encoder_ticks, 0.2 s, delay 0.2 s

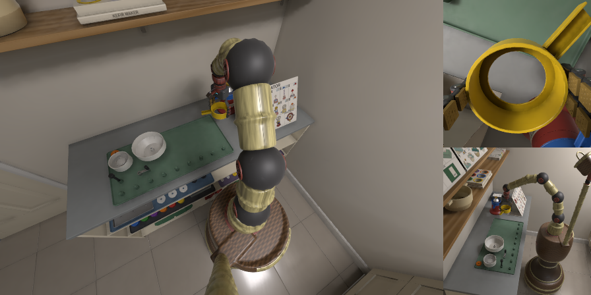R joints 30 14 27 84 0 55 50, 548 -297 151, 0 0 -100, 99 16 0, 110. Torso joints 140. Base. Camera 29 143 817, 40 -35 -85, -66 -75 0
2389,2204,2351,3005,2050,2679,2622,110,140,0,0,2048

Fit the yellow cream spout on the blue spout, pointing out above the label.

2408,2248,2314,2936,2049,2739,2405,100,140,0,0,2048
